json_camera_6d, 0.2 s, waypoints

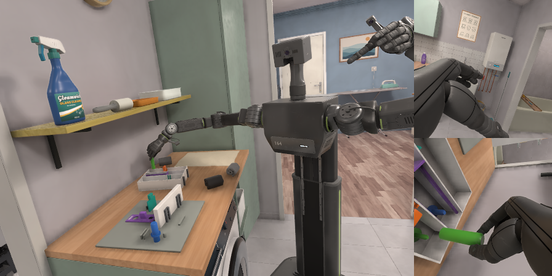R -318 116 1362, -49 77 41, -35 26 -90, 8, tips 12 23 105, 13 49 106, 5 37 56, -8 35 51, -18 34 46. L 340 -190 516, -85 53 0, 7 11 99, 81, tips 13 10 103, 18 -89 104, 3 -89 105, -11 -90 102, -24 -88 86. Base. Camera 521, -12 -97 -23
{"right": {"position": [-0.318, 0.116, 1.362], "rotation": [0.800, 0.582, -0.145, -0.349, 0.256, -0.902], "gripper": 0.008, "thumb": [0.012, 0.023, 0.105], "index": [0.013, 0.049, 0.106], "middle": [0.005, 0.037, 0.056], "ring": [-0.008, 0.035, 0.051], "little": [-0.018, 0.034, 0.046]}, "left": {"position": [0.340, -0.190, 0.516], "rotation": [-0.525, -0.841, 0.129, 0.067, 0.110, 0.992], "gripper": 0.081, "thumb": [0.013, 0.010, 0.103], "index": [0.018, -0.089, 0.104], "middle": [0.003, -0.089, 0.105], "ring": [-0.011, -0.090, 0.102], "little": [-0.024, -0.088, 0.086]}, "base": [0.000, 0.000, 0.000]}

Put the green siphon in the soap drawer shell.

{"right": {"position": [-0.320, 0.130, 1.377], "rotation": [0.798, 0.586, -0.142, -0.350, 0.259, -0.900], "gripper": 0.000, "thumb": [0.013, 0.031, 0.103], "index": [0.014, 0.041, 0.104], "middle": [0.005, 0.037, 0.056], "ring": [-0.008, 0.035, 0.051], "little": [-0.017, 0.034, 0.046]}, "left": {"position": [0.340, -0.190, 0.516], "rotation": [-0.524, -0.842, 0.128, 0.067, 0.110, 0.992], "gripper": 0.081, "thumb": [0.013, 0.010, 0.103], "index": [0.018, -0.089, 0.104], "middle": [0.003, -0.089, 0.105], "ring": [-0.011, -0.090, 0.102], "little": [-0.024, -0.088, 0.086]}, "base": [0.000, 0.000, 0.000]}
